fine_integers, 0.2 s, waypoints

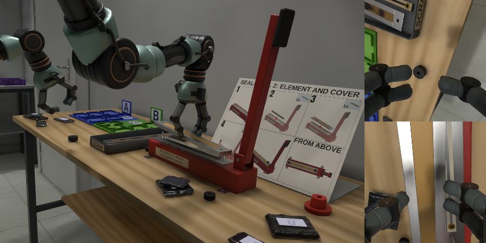R 572 -137 118, 0 6 -100, 97 -24 -2, 38, tips 0 -27 145, 12 28 146, -12 28 147. L 432 280 145, 46 5 -88, -89 1 -46, 26, tips 0 22 130, 12 -21 130, -12 -21 131. Base. Camera -123 -678 324, 76 62 -19, 64 -77 4
57213,-13709,11785,-24375,-19005,-607,3776,0,-2692,14482,1151,2792,14648,-1152,2797,14651,43164,28017,14502,-19316,19352,-4275,2578,0,2195,12980,1152,-2117,13017,-1151,-2069,13083,0,0,0

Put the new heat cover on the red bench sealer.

60436,-11530,11764,-24018,-20113,-97,2293,0,-191,13582,1151,657,13982,-1152,665,13991,43159,28008,14512,-19308,19354,-4277,2594,0,2144,12902,1151,-2126,13009,-1151,-2088,13095,0,-1,-1
